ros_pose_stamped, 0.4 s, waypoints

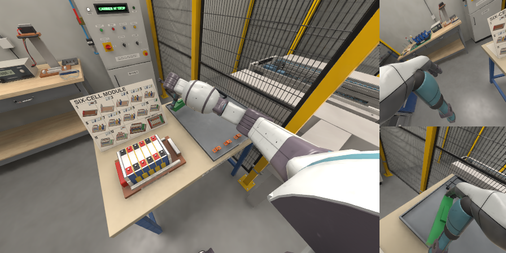R 871 -336 84, 20 7 -98, 39 -92 1, 119, tips 22 -28 144, 30 142 147, 6 142 148. L 456 519 330, 1 -1 -100, -94 -34 -1, 119, tips 21 13 152, 30 -130 154, 6 -130 154. Base. Head -28 46. Camera 169 -38 617, 61 -33 -72, -47 -88 0
right_pose: {position: {x: 0.8714, y: -0.3357, z: 0.0842}, orientation: {x: -0.975, y: -0.196, z: -0.104, w: 0.016}}
right_gripper: {position: 0.1190}
right_thumb: {thumb_x: 0.0223, thumb_y: -0.0278, thumb_z: 0.1441}
right_index: {index_x: 0.0299, index_y: 0.1417, index_z: 0.1468}
right_middle: {middle_x: 0.0060, middle_y: 0.1416, middle_z: 0.1483}
left_pose: {position: {x: 0.4560, y: 0.5186, z: 0.3300}, orientation: {x: 0.819, y: -0.573, z: 0.005, w: 0.000}}
left_gripper: {position: 0.1190}
left_thumb: {thumb_x: 0.0214, thumb_y: 0.0135, thumb_z: 0.1519}
left_index: {index_x: 0.0299, index_y: -0.1296, index_z: 0.1536}
left_middle: {middle_x: 0.0058, middle_y: -0.1301, middle_z: 0.1545}
base: {forward: 0.0000, left: 0.0000, turn_left: 0.000}
head: {pan: -0.488, tilt: 0.802}

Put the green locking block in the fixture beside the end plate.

right_pose: {position: {x: 0.8101, y: -0.2942, z: 0.1015}, orientation: {x: -0.943, y: -0.315, z: -0.097, w: 0.036}}
right_thumb: {thumb_x: 0.0213, thumb_y: -0.0119, thumb_z: 0.1491}
right_index: {index_x: 0.0299, index_y: 0.1240, index_z: 0.1530}
right_middle: {middle_x: 0.0060, middle_y: 0.1306, middle_z: 0.1503}
left_pose: {position: {x: 0.4561, y: 0.5189, z: 0.3297}, orientation: {x: 0.819, y: -0.573, z: 0.004, w: 0.000}}
left_thumb: {thumb_x: 0.0213, thumb_y: 0.0135, thumb_z: 0.1519}
base: {forward: -0.0001, left: -0.0002, turn_left: 0.000}
